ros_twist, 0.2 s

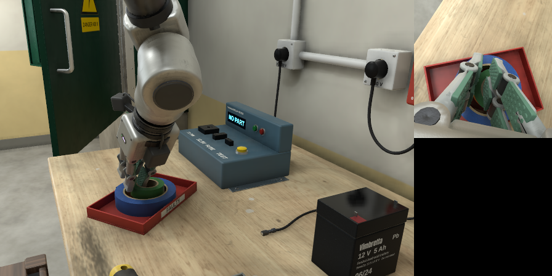R 541 309 61, -9 58 -81, 99 16 1, 13. Camera 390 -306 336, 42 85 -31, 90 -44 1

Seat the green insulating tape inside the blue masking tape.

twist: {linear: {x: 0.007, y: 0.002, z: -0.035}, angular: {x: 0.00, y: 0.00, z: 0.00}}
gripper: {position: 0.009}
